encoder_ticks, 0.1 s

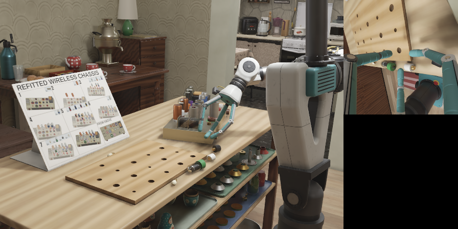R joints 95 79 -101 123 -66 48 -24, 429 -117 83, 11 66 -74, -54 -59 -60, 43, tips 0 -28 199, 24 13 199, -24 14 199. Torso joints 254. Base. Camera -397 998 548, 64 -72 -28, -74 -67 3
3126,2944,903,3450,1294,2591,1770,43,0,-28,199,24,13,199,-24,14,199,254,0,0,2048

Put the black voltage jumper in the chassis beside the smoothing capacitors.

3009,3042,890,3431,1537,2512,1270,43,0,-28,199,24,14,199,-24,14,199,254,0,0,2048
